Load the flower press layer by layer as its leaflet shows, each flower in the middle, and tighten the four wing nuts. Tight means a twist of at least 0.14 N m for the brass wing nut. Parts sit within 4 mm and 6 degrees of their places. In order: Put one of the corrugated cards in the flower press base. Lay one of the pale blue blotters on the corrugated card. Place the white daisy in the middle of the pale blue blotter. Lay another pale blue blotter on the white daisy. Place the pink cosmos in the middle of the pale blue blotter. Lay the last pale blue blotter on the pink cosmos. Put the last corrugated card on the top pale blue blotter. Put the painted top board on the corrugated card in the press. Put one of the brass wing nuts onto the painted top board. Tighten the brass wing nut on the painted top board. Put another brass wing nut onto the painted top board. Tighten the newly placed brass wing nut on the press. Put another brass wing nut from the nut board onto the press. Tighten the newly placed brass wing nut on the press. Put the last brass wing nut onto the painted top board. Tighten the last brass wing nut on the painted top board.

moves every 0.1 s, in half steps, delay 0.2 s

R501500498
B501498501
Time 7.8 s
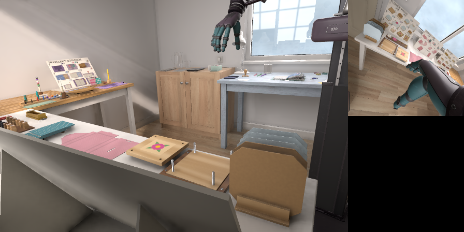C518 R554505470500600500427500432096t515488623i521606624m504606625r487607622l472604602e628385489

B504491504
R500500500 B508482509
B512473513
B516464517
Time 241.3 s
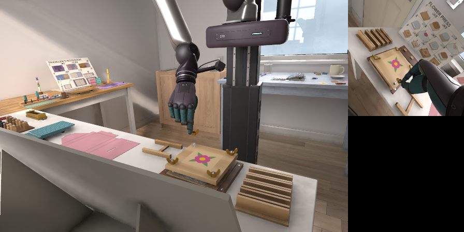C518 R506559397501600500476500403000t515541624i516553626m506545563r490543556l478542551e481430456

R502528501
R502520501
R502512501
R502508501
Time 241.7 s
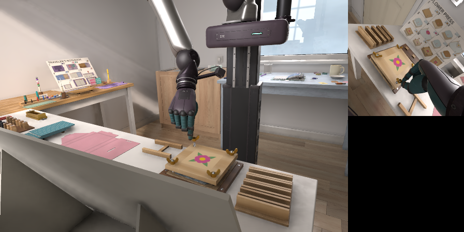C518 R506564397501600500476500403000t515541624i516553626m506545563r490543556l478542551e479435456

R501504498
hold
R498500499
R498500503
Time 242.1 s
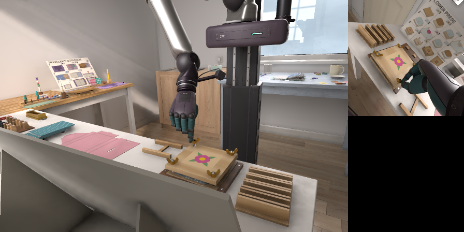C518 R506565397501600500476500403000t515541624i516553626m506545563r490543556l478542551e479437455

R499500504
R503500507
hold
R503500502
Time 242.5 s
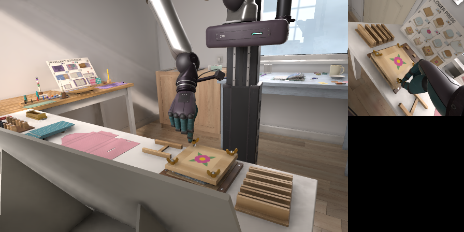C518 R506565397501600500476500403000t515541624i516553626m506545563r490543556l478542551e479437455

R503502499
R501504498
hold
R502502501
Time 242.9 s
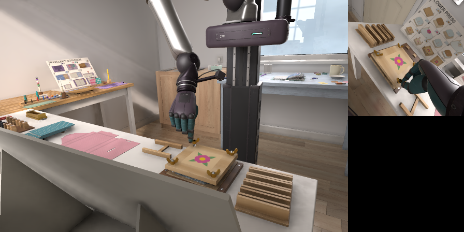C518 R506566397501600500476500403000t515541624i516553626m506545563r490543556l478542551e479437455

hold
hold
Rt501506498i501494498
Rt500499500i500499500
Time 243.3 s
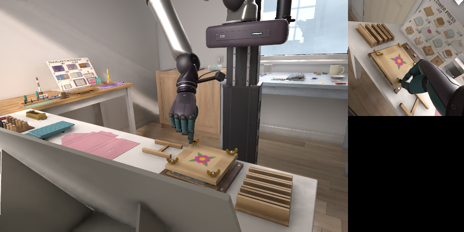C518 R506566397501600500476500403000t515541624i516553626m506545563r490543556l478542551e479438455

Rt500498500i500502500
Rt500496500i499504500
Rt500490500i499511499m500500502r500499502l500499501
Rt500485500i499516499m500497504r500499504l500500503
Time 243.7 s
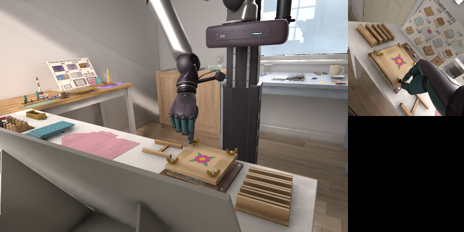C518 R506566397501600500476500403000t515538624i516555626m506545562r490543556l478542551e479438455

Rt500489500i499512500m500499507l500499503
Rm500500504r500499506l501498506
Ri500501500m500500503
Ri500499500m500500502r500499505l500500503
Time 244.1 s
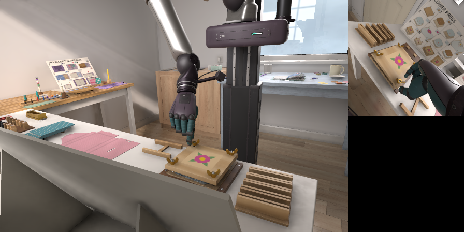C518 R506566397501600500476500403016t515525624i515570625m506543568r490541560l478541554e479438455

R501502498m500500502r500500502l500500502
R502506497m500500502r500500502
R512508493m500500502
R527504489m500500502
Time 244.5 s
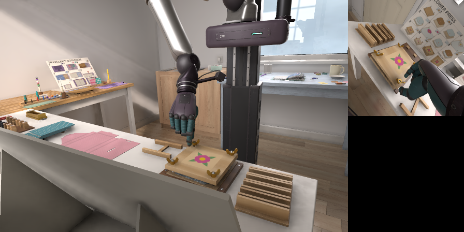C518 R506566396501600500476500403017t515524624i515570626m506543570r490540565l478540559e479438455

R534500482m500500502
R533498472m500500502
R519498464499502502500m500501502
R500500460
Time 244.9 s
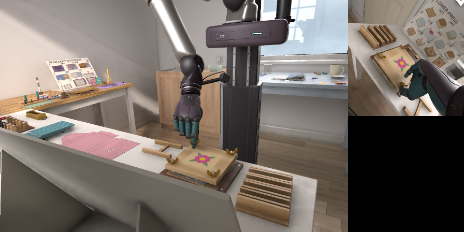C518 R510567394501600500476500403017t515524624i515570626m506543573r490540566l478539559e479439451

R480500468t501502500
R463498480500500500500
R456498487t501507499
R458498484t497508499
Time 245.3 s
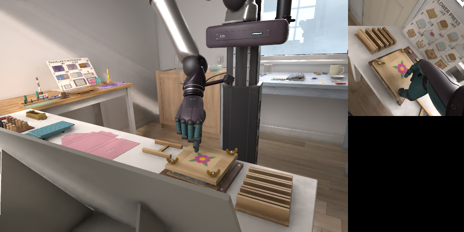C518 R510567388501600500476500403022t518519625i515569626m506544574r490540566l478539559e481439445

R463498490t494508499
R467498507t492507499
R478498529t494502499
R495498547t499498500e485504545
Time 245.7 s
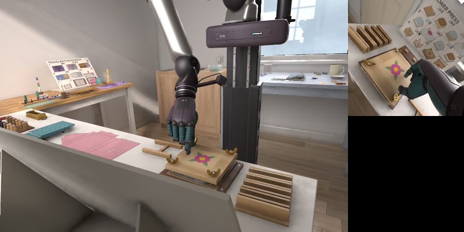C518 R504567386501600500476500403014t516527624i515569626m506544574r490540566l478539559e481438446

R515500550t501496501e486508539
R531500544t502497501e491510525
R539500528t501498500e498510503
R545500508e503510485
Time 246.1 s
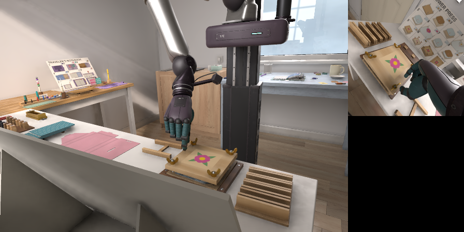C518 R504567394501600500476500403016t514525625i515569626m506544574r490540566l478539559e479439453

R543500490e509506465
R535500473e513504456
R520498463e514500457
R503498459t503502500
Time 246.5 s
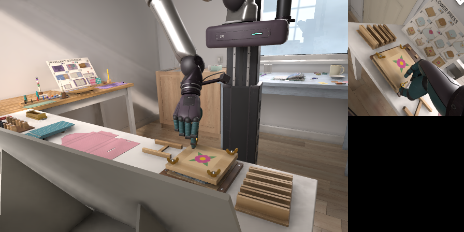C518 R510567394500600500476500403018t513523624i515569626m506544574r490540566l478539559e479440452

R482498466t504504500
R464498479t504507500
R456498487t502509499
R458498484t498510499
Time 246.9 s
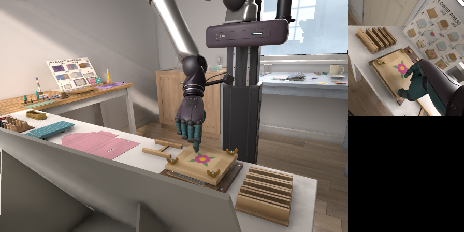C518 R510567388501600500476501403023t516518625i515569626m506544574r490540566l478539559e481439446

R464498488t495509499
R468498505t494507499
R478500529t496501500
R494498546t498497500
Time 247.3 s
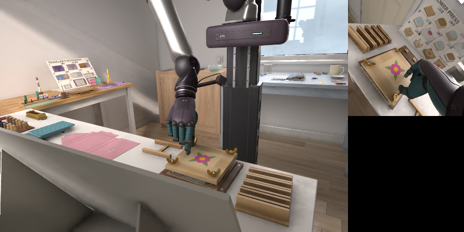C518 R504567386500600500476500403013t517528624i515569626m506544574r490540566l478539559e481439447

R515500550t500495500
R531500544
R541500529e496508507
R544500510e502510487
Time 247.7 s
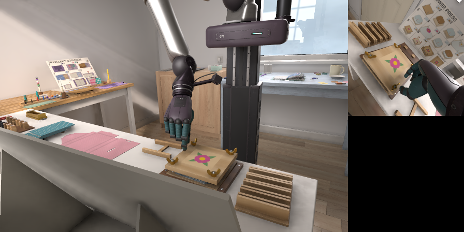C518 R503567393500600500476500403016t515526624i515569626m506544574r490540566l478539559e479438453

R543500490e506512473
R535500473e511504457
R520498463e513500458
R503498459e512498467
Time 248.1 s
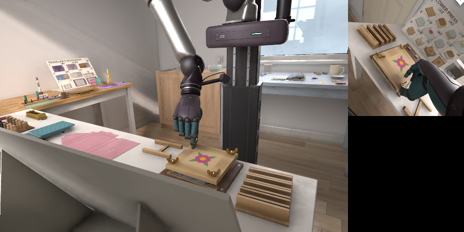C518 R510568394500600500476500403018t513523624i515569626m506544574r490540566l478539559e479440452

R483498465t504504500e508494481
R464498479t503507500e501494503
R457498486t502509500
R459498485t498510499
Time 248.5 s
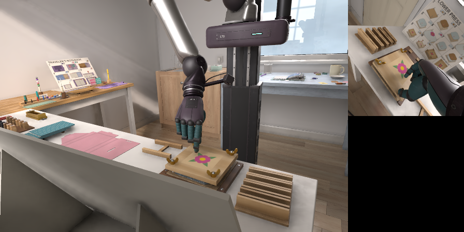C518 R510568388501600500476501403023t517518625i515569626m506544574r490540566l478539559e481440446

R463498490t495509499
R467498507t494506499
R478500529t496501500
R495498547t499496500
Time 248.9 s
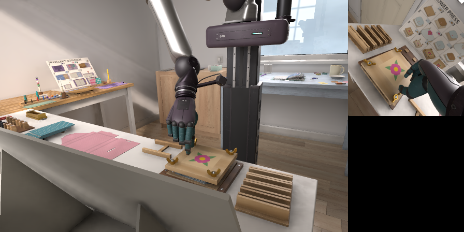C518 R504567386501600500476500403013t517528624i515569626m506544574r490540566l478539559e481439447

R507498543
R509498530t500496500
Rt500498500
hold
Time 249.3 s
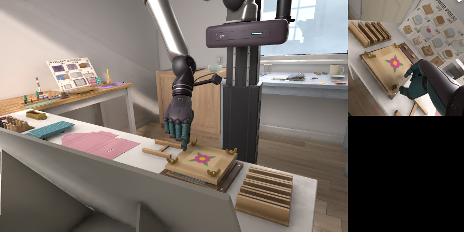C518 R503567393500600500476500403016t515526624i515569626m506544574r490540566l478539559e479439453

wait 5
R502500501
hold
hold
hold
R514498512500498500500
R528498519500496500500
R541498515
